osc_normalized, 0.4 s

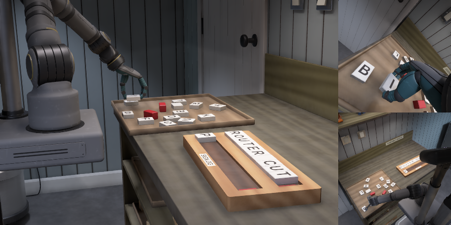R 318 380 53, 0 0 -100, 100 -10 0, 42, tips 13 12 105, 18 66 105, 4 66 106. Base. Camera 99 -1239 369, 20 95 -23, 98 -21 -3

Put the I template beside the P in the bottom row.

[0.462, -0.400, 0.085, 0.000, -0.001, 0.016, 0.32, 0.000, 0.000, 0.000, 0.000, 0.000, 0.000, 0.000, 0.000, 0.000, 0.000, 0.000, 0.000]
